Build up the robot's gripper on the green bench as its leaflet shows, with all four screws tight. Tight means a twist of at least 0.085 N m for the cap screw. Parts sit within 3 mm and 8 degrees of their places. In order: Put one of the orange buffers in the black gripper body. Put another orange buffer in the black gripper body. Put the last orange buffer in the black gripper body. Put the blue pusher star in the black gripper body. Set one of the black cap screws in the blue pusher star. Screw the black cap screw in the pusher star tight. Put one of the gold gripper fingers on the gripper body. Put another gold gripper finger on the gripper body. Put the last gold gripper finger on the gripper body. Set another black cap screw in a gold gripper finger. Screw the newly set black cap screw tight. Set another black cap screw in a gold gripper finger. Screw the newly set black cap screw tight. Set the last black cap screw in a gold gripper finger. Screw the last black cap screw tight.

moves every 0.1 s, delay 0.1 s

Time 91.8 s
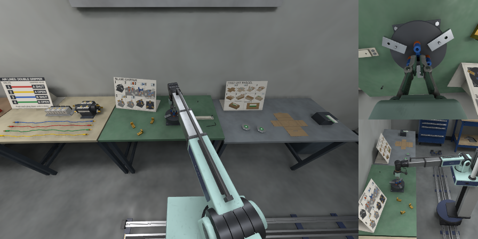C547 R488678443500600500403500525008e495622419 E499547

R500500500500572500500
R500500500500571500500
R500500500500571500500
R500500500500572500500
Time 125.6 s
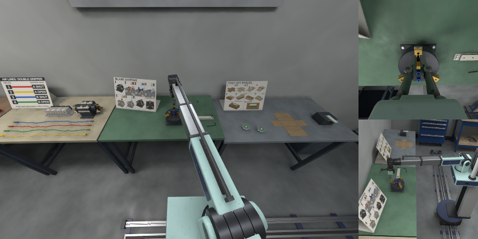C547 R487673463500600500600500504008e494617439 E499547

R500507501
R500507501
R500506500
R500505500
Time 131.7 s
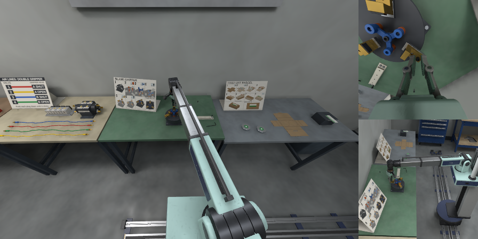C547 R487679463500600500419500558013e494622439 E499547

R500500499500427500500
R500500500500427500500
R500500500500427500500
R500500500500427500500
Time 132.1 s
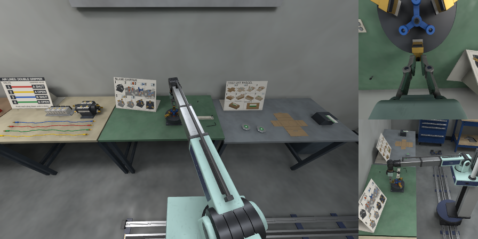C547 R487679463500600500401500486013e494622439 E499547

R500500500501428500500
R500500500501428500500
R500500500501427500500
R500500500500427499500
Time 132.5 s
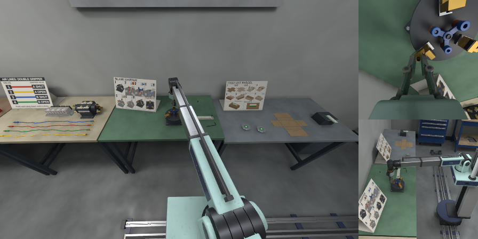C547 R487679463499600500447500416013e494622439 E499547

R500500500500427499500
R500500500500427499500
R500500499500427500500
R500500499500427500500
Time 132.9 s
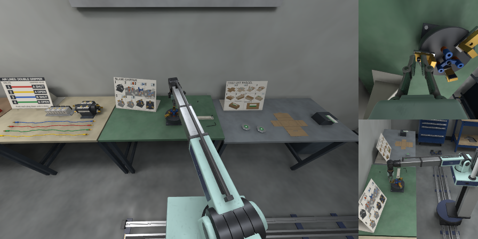C547 R487679463500600500541500409013e494622438 E499547

R500500500500440500500
R500500500500463500500
R500500500500485500494
hold
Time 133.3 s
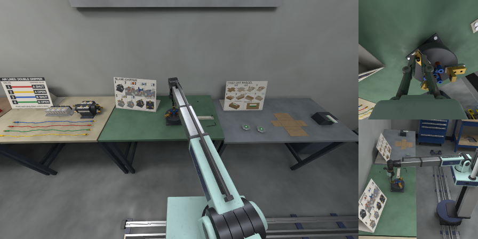C547 R487679463500600500581500442013e494622438 E499547

hold
hold
hold
hold
R500500500500513500497
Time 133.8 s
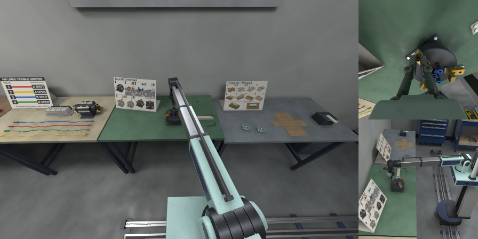C547 R487679463500600500582500443008e494622438 E499547

R500500500500536500500
R500500500500558500500
R500500500500569500500
R500500500500572500500
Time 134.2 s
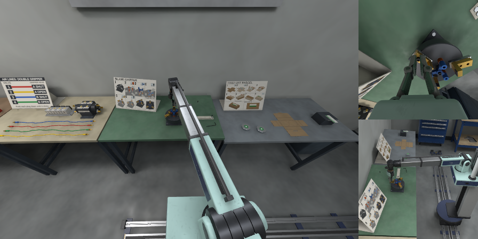C547 R487679463500600500558500419008e494622438 E499547

R500500500500573500500
R500500500500573500500
R500500500500573500500
R500500500500573500500
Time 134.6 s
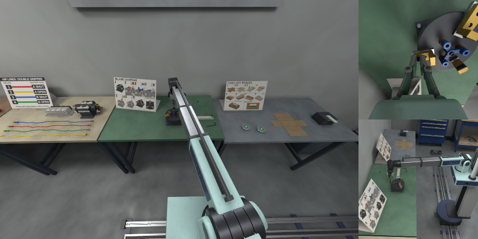C547 R487679463500600500476500403008e494622438 E499547

R500500500500573500500
R500500500500573500500
R500500500500573500500
R500500500500573500500
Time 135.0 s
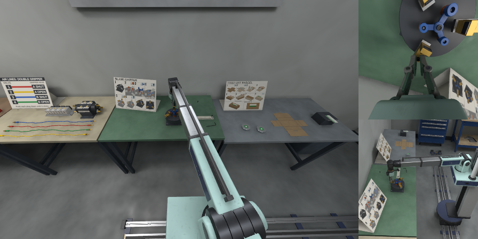C547 R487679463500600500410500456008e494622438 E499547

R500500500500573500500
R500500500500573500500
R500500500501573500500
R500500500501573500500
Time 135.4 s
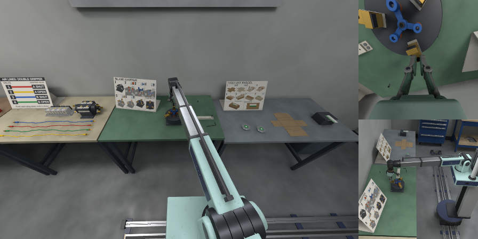C547 R487679463500600500409500541008e494622439 E499547

R500500500501573500500
R500500500500573501500
R500500500500573501500
R500500500500573500500
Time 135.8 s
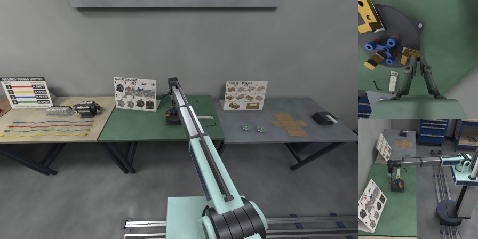C547 R487679463500600500483500599008e494622438 E499547

R500500500500573500500
R500500500500573500500
R500500500500573500500
R500500500500560500500
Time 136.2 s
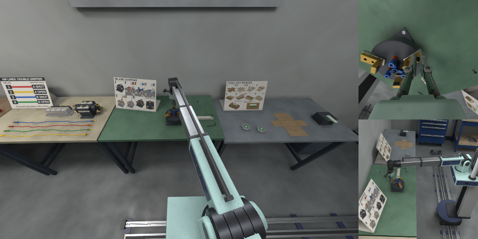C547 R487679463500600500556500583008e494622438 E499547

R500500500500537500500
hold
hold
hold
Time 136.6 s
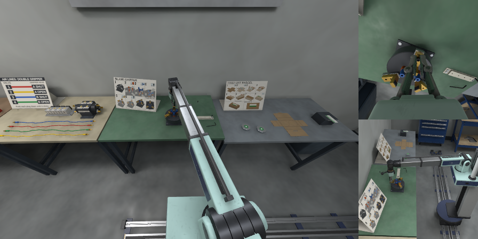C547 R487679463500600500591500542008e494622438 E499547

hold
R500500500500500500505
hold
hold
hold
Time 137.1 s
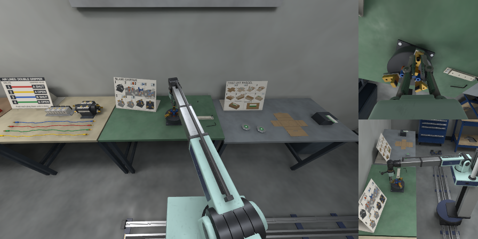C547 R487679463500600500591500542013e494622439 E499547

R500500500500487500500
R500500500500464500500
R500500500500442500500
R500500500500431500500
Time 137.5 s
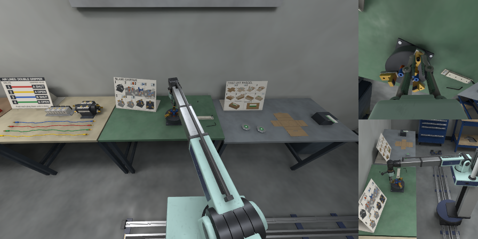C547 R487679463500600500579500562013e494622438 E499547

R500500500500428500500
R500500500500427500500
R500500500500427500500
R500500500500427500500
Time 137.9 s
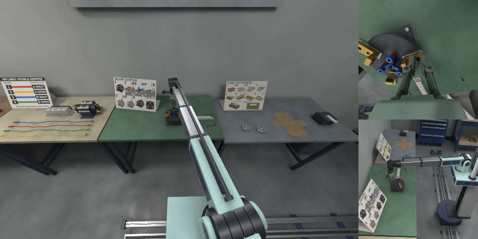C547 R487679463500600500505500600013e494622438 E499547

R500500500500427500500
R500500500500427500500
R500500500500427500500
R500500500500427500500
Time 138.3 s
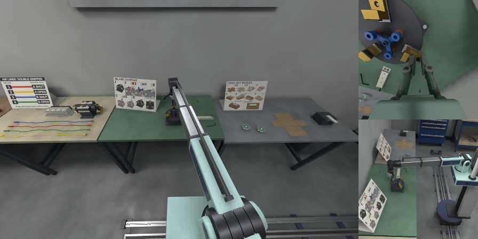C547 R487679463500600500434500575013e494622438 E499547

R500500500500427500500
R500500500500427500500
R500500500500428500500
R500500500500428500500
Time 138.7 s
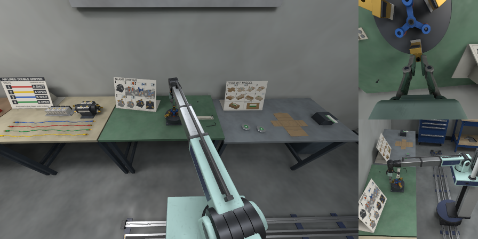C547 R487679463500600500400500498013e494622438 E499547

R500500500500427499500
R500500500500427499500
R500500500500427500500
R500500500500427500500
